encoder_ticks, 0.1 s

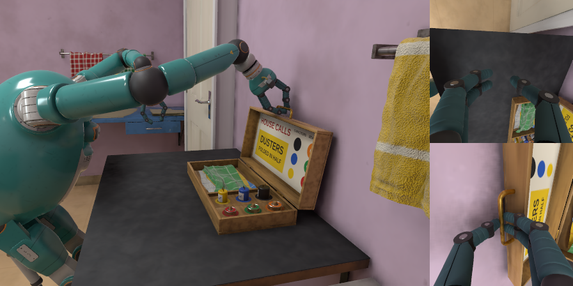R joints 117 60 -65 63 71 -68 -149, 787 -263 286, 71 1 -71, -71 -1 -71, 2, tips 0 -9 144, 12 10 146, -12 10 146. L joints 140 81 -92 134 -76 80 81, 401 171 179, 20 0 -98, 98 0 20, 29, tips 0 24 145, 12 -23 146, -12 -23 146. Torso joints 390. Base. Camera 343 -1138 413, 23 94 -25, 97 -24 2
3383,2729,1312,2766,2856,1273,356,2,0,-9,144,12,10,146,-12,10,146,3641,2966,1005,3573,1186,2957,2967,29,0,24,145,12,-23,146,-12,-23,146,390,0,0,2048

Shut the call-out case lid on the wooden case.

3378,2758,1317,2821,2854,1259,382,0,0,5,137,12,-2,141,-12,-2,141,3641,2966,1005,3574,1185,2957,2968,29,0,24,145,12,-22,147,-12,-23,146,390,0,0,2048
